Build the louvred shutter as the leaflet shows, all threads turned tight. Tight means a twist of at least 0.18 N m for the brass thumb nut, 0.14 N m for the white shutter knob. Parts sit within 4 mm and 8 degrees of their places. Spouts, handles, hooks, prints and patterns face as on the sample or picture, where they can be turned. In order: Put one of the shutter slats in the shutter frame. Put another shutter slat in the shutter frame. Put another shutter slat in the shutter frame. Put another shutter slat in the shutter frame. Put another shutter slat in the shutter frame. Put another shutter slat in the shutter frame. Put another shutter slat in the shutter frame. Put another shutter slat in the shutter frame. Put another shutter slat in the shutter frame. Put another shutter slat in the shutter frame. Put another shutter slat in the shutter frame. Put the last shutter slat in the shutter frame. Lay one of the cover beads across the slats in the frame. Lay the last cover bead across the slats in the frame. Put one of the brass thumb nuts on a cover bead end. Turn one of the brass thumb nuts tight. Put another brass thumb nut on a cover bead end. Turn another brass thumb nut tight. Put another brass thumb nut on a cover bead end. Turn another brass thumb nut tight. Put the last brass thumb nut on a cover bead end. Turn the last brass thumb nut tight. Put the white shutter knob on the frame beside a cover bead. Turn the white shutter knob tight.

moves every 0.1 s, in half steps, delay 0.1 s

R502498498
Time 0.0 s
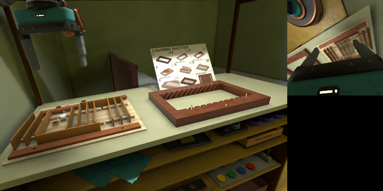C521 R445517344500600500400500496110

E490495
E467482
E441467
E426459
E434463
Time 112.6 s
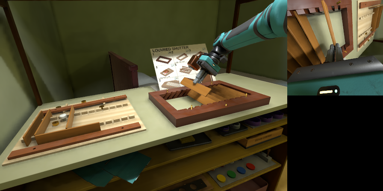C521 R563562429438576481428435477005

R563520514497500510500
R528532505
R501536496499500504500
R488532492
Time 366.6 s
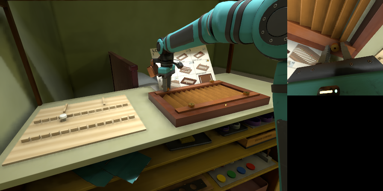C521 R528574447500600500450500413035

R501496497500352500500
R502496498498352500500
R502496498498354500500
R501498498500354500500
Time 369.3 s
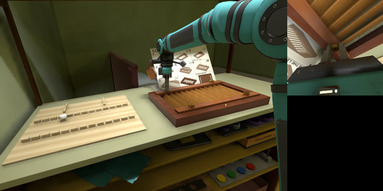C521 R528574447500600500478500402024

R501498497500648500500
R502498496500648500500
R503498497500646500500
R502498497500646500500
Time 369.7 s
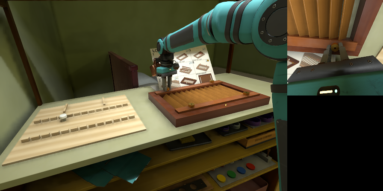C521 R528574447500600500414500449024

R501498498500646500500
R500498498500648500500
R502498498500648500500
R501498498500648500500
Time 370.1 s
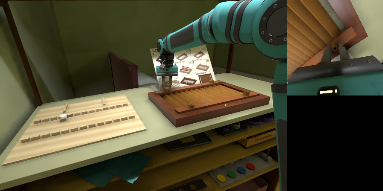C521 R528574447500600500404500526024

R501498497500646500500
R502498499499646498500
R501498498498646499500
R501498498498648499500
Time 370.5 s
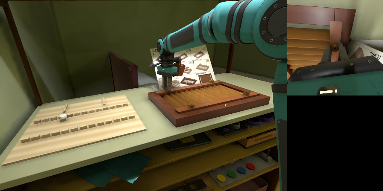C521 R528574447500600500453500588024

R501498498500648500500
R500498498500648500500
R502498498500646500500
R501498497500632500500
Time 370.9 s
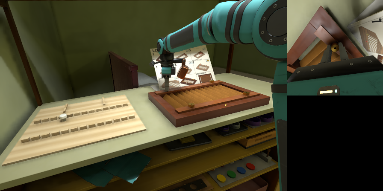C521 R528574447500600500531500595024

R501498497500556500500
R500498497500470500511
R500498497500398500500
R501498499500366500500
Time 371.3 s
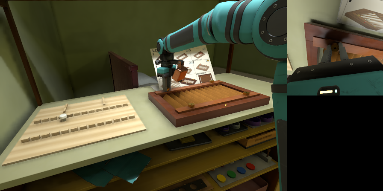C521 R528574447500600500569500572027

R502496499500356500500
R504496498500352500500
R502496498500352500500
R502498498500352500500
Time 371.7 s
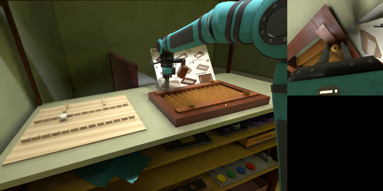C521 R528574447500600500501500600035

R500498498500354500500
R501498498500354500500
R501496498500354500500
R503496497501352501500
